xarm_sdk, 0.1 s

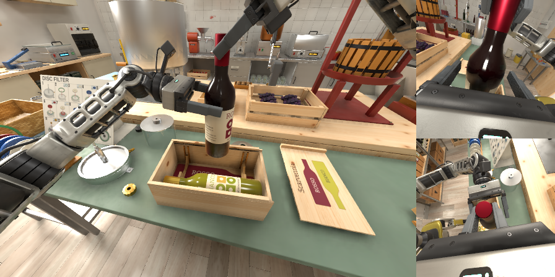R 451 -20 415, 10 70 -71, 99 -14 0, 30. L 450 -20 309, -13 -98 -17, -99 13 0, 104. Base. Camera 127 1 451, 78 1 -63, 1 -100 0
right.set_servo_cartesian([450.7, -20.3, 415.4, -180.0, -44.8, 82.0])
right.set_gripper_position(234)
left.set_servo_cartesian([449.5, -20.4, 309.0, 179.9, -80.4, -97.4])
left.set_gripper_position(804)
base.move(0.0, 0.0, 0.0)

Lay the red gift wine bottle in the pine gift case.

right.set_servo_cartesian([449.7, -20.8, 418.8, -180.1, -45.0, 82.1])
right.set_gripper_position(2)
left.set_servo_cartesian([449.4, -20.1, 309.8, 180.3, -80.5, -97.7])
